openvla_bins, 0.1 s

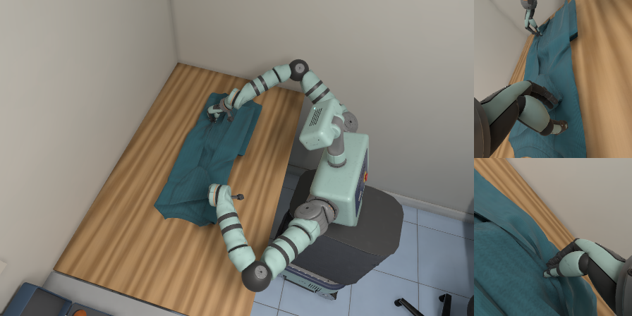R -112 -177 1552, -8 54 83, -95 -29 9, 0, tips 12 34 106, 17 45 106, 2 44 107. L -83 167 1320, -1 63 78, 37 72 -58, 35, tips 12 -16 104, 18 -63 105, 3 -63 105. Base. Camera 2061, 5 -55 -83

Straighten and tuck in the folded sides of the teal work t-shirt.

129 128 127 129 126 129 0 128 128 128 128 128 128 128 128 128 128 128 128 128 128 128 111 128 128 128 128 128 128 128 128 128 128 128 128
